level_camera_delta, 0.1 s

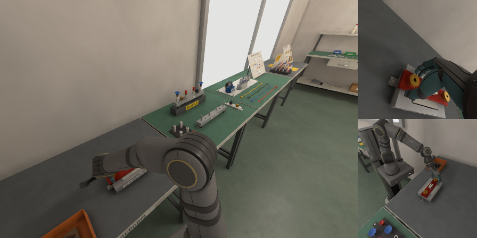R -290 559 365, 0 100 0, -44 0 90, 50, tips 13 8 104, 18 71 105, 3 70 105. Base. Camera 625, 0 58 82, 100 0 0

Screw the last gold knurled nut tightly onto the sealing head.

R499501500499468500490t500506500i500495500m500495500 B500500500
